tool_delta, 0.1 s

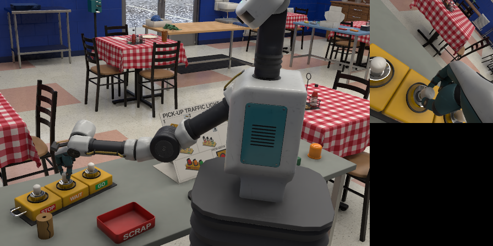R -413 754 1348, 0 100 0, -76 0 65, 11, tips 16 28 125, 16 64 126, 7 45 70, -10 42 62, -21 41 56. Base. Camera 854, 2 37 93, 100 -4 0

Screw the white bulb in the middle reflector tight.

R501500499500500500506t499496500i499504500m500500499r500500500l500500500 B500500500
